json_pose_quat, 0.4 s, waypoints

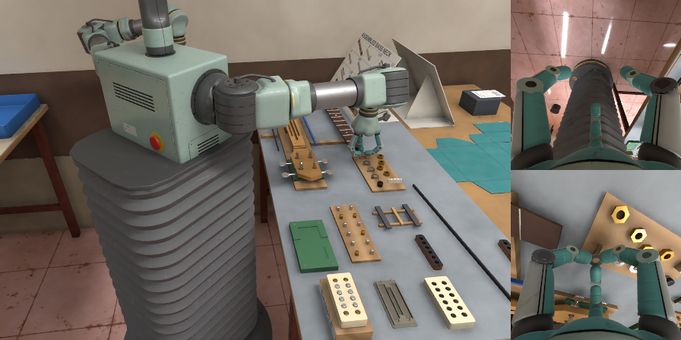R 581 -280 28, 1 0 -100, -76 -65 0, 16, tips 0 -15 132, 14 7 132, -15 8 133. L 380 372 188, 0 -1 -100, 98 -18 0, 80, tips 0 48 147, 42 -24 146, -41 -24 146. Base. Camera -516 -735 709, 64 54 -55, 64 -77 -2
{"right": {"position": [0.581, -0.280, 0.028], "rotation": [0.002, -0.908, 0.419, -0.002], "gripper": 0.016, "thumb": [0.000, -0.015, 0.132], "index": [0.014, 0.007, 0.132], "middle": [-0.015, 0.008, 0.133]}, "left": {"position": [0.380, 0.372, 0.188], "rotation": [0.004, 0.768, 0.641, -0.002], "gripper": 0.080, "thumb": [0.000, 0.048, 0.147], "index": [0.042, -0.024, 0.146], "middle": [-0.041, -0.024, 0.146]}, "base": [0.000, 0.000, 0.000]}

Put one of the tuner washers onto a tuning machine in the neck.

{"right": {"position": [0.457, -0.186, 0.082], "rotation": [0.001, -0.981, 0.196, -0.002], "gripper": 0.002, "thumb": [0.000, -0.013, 0.131], "index": [0.009, 0.006, 0.130], "middle": [-0.009, 0.006, 0.130]}, "left": {"position": [0.379, 0.372, 0.188], "gripper": 0.079, "middle": [-0.042, -0.024, 0.146]}}
